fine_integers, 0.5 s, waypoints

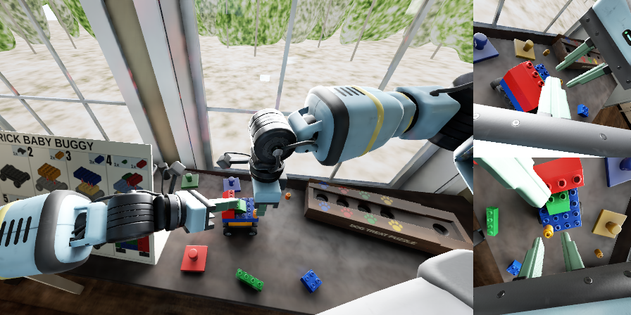R 422 -135 913, -1 0 -100, 97 -24 -1, 27. L 437 -67 925, 19 -89 -41, -80 -38 46, 0. Base. Camera 204 -20 1290, 72 -18 -67, -25 -97 0
42171,-13471,91321,-24671,-19345,58,2715,43666,-6658,92492,19086,-8492,7895,0,0,0,0

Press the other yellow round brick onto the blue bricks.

47730,-24593,88337,-25468,-18335,149,2715,43616,-6677,92119,19189,-8501,7801,37,20,-4,-4
